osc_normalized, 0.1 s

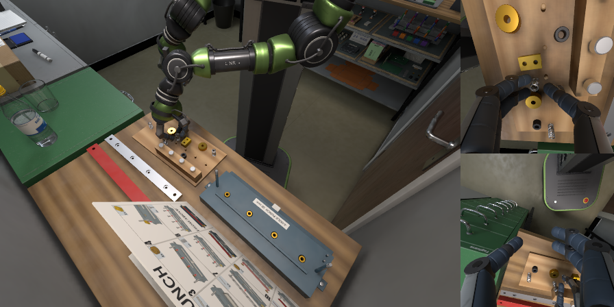R 147 -295 103, 0 0 -100, -5 100 0, 42, tips 0 -30 146, 12 29 147, -12 29 146. L 339 -218 37, -5 3 -100, 87 -49 -5, 18, tips 0 18 145, 12 -17 147, -12 -17 147. Base. Camera 733 97 604, -55 -17 -82, -33 95 2

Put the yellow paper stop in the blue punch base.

[0.000, 0.000, 0.000, 0.000, 0.000, 0.000, 0.33, 0.000, 0.000, 0.000, 0.000, 0.000, 0.000, 0.000, 0.000, 0.000, 0.000, 0.000, 0.000, 0.000, 0.000, 0.000, 0.87, 0.000, 0.000, 0.000, 0.000, 0.006, 0.000, 0.000, 0.006, 0.000, 0.000, 0.000, 0.000]
